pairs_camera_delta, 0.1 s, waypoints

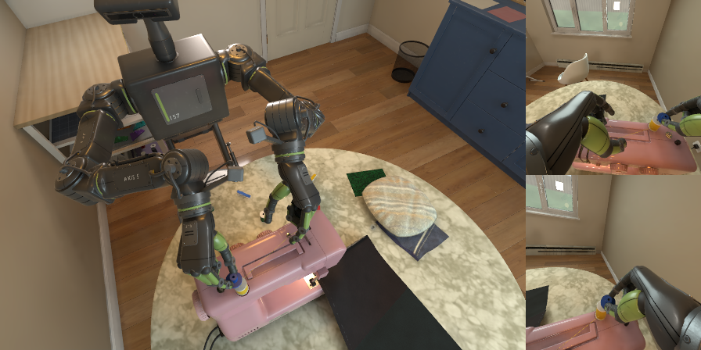R -63 192 499, 45 71 54, -22 68 -70, 3, tips 15 34 125, 15 61 126, 7 44 65, -10 42 57, -22 42 52. L 37 108 534, -37 83 41, -73 -54 42, 32, tips 15 -14 124, 15 -79 125, 6 -44 74, -10 -40 66, -21 -39 60. Base. Camera 884, -5 -57 -82

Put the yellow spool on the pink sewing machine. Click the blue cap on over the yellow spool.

R: position x=+10 y=+5 z=+7 rotation rx=-4.0 ry=-0.5 rz=+0.5 grip=-3 thumb thumb_x=+0 thumb_y=+8 thumb_z=-2 index index_x=+1 index_y=-9 index_z=-3 middle middle_x=+0 middle_y=+0 middle_z=+0 ring ring_x=+0 ring_y=+0 ring_z=+0 little little_x=+0 little_y=+0 little_z=+0 | L: position x=+0 y=+0 z=+0 rotation rx=-0.5 ry=+0.5 rz=-0.3 grip=-1 thumb thumb_x=+0 thumb_y=+0 thumb_z=+0 index index_x=+0 index_y=+0 index_z=+0 middle middle_x=+0 middle_y=+0 middle_z=+0 ring ring_x=+0 ring_y=+0 ring_z=+0 little little_x=+0 little_y=+0 little_z=+0 | base forward=+0 left=+0 turn_left=+0.0
